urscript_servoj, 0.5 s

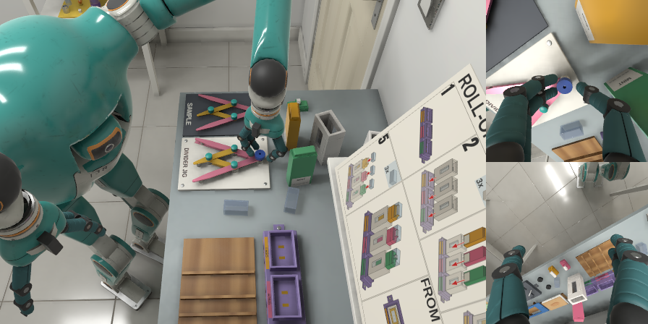R joints 23 127 32 121 133 -92 -40, 340 -278 210, 0 0 -100, 0 100 0, 126, tips 0 -75 146, 12 74 147, -12 74 147. L joints 134 72 -104 116 -72 73 63, 456 176 44, -2 0 -100, 100 -5 -2, 28, tips 0 23 146, 12 -22 147, -12 -22 147. Torso joints 386. Base. Camera 707 -352 823, -29 50 -81, 87 49 -1
servoj([0.4026, 2.2091, 0.5651, 2.1154, 2.3249, -1.6012, -0.6969]) # right
rq_move(0) # right
set_thumb([0.000, -0.075, 0.146]) # right
set_index([0.012, 0.074, 0.147]) # right
set_middle([-0.012, 0.074, 0.147]) # right
servoj([2.3305, 1.2483, -1.8136, 2.0179, -1.2643, 1.2695, 1.0979]) # left
rq_move(199) # left
set_thumb([0.000, 0.023, 0.146]) # left
set_index([0.012, -0.022, 0.147]) # left
set_middle([-0.012, -0.022, 0.147]) # left
set_torso([0.386])
set_base([0.000, 0.000, 0.0000])

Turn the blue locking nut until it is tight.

servoj([0.4038, 2.2093, 0.5660, 2.1151, 2.3258, -1.6021, -0.6962]) # right
servoj([2.4071, 1.2555, -1.9124, 2.0351, -1.2394, 1.2053, 2.1649]) # left
set_thumb([0.000, 0.022, 0.146]) # left
